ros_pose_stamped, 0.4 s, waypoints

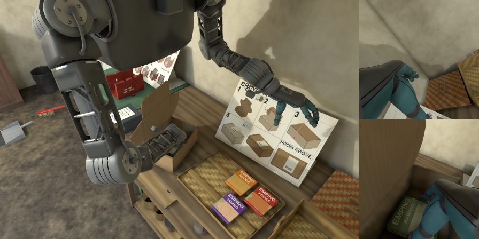R 5 85 30, -35 -8 -93, -20 98 -1, 59, tips 15 -3 125, 15 97 126, 7 45 63, -10 42 56. L 432 252 302, 36 10 -93, -90 -24 -37, 96, tips 15 12 123, 21 -106 124, 4 -106 125, -13 -107 122. Base. Camera 562 -467 832, -52 57 -64, 74 67 0
right_pose: {position: {x: 0.0046, y: 0.0850, z: 0.0304}, orientation: {x: 0.097, y: -0.978, z: 0.021, w: 0.183}}
right_gripper: {position: 0.0591}
right_thumb: {thumb_x: 0.0153, thumb_y: -0.0033, thumb_z: 0.1249}
right_index: {index_x: 0.0150, index_y: 0.0968, index_z: 0.1264}
right_middle: {middle_x: 0.0066, middle_y: 0.0448, middle_z: 0.0627}
right_ring: {ring_x: -0.0103, ring_y: 0.0421, ring_z: 0.0559}
left_pose: {position: {x: 0.4320, y: 0.2518, z: 0.3018}, orientation: {x: -0.779, y: 0.598, z: -0.112, w: 0.153}}
left_gripper: {position: 0.0960}
left_thumb: {thumb_x: 0.0151, thumb_y: 0.0120, thumb_z: 0.1231}
left_index: {index_x: 0.0211, index_y: -0.1057, index_z: 0.1242}
left_middle: {middle_x: 0.0040, middle_y: -0.1062, middle_z: 0.1253}
left_ring: {ring_x: -0.0125, ring_y: -0.1069, ring_z: 0.1216}
base: {forward: 0.0000, left: 0.0000, turn_left: 0.000}

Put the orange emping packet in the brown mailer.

right_pose: {position: {x: 0.0169, y: 0.0869, z: 0.0878}, orientation: {x: 0.097, y: -0.978, z: 0.021, w: 0.182}}
right_gripper: {position: 0.0622}
right_thumb: {thumb_x: 0.0155, thumb_y: -0.0081, thumb_z: 0.1240}
right_index: {index_x: 0.0151, index_y: 0.0991, index_z: 0.1256}
right_middle: {middle_x: 0.0066, middle_y: 0.0438, middle_z: 0.0672}
right_ring: {ring_x: -0.0103, ring_y: 0.0411, ring_z: 0.0599}
left_pose: {position: {x: 0.4320, y: 0.2517, z: 0.3016}, orientation: {x: -0.779, y: 0.596, z: -0.119, w: 0.152}}
left_thumb: {thumb_x: 0.0150, thumb_y: 0.0119, thumb_z: 0.1231}
left_index: {index_x: 0.0211, index_y: -0.1056, index_z: 0.1242}
left_ring: {ring_x: -0.0126, ring_y: -0.1069, ring_z: 0.1215}
base: {forward: -0.0003, left: 0.0001, turn_left: 0.000}
